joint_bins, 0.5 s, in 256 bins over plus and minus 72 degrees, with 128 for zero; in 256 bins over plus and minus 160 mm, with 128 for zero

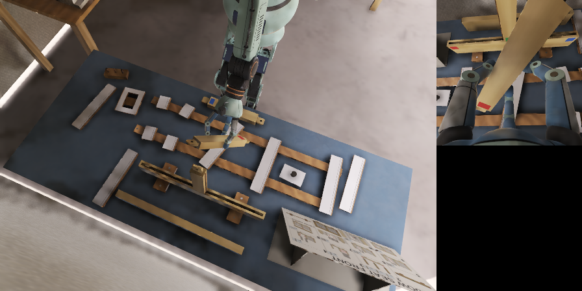R joints -11 45 106 20 -26 113, 643 100 179, 74 1 -68, -37 -83 -42, 51, tips 0 -36 154, 28 16 147, -28 16 147. Torso joints 301. Base. Camera 1004 220 1026, -36 -12 -92, -39 92 3

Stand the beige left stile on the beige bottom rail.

110 145 101 144 99 82 65 128 128 128 128 128 128 128 128 128 128 128 128 128
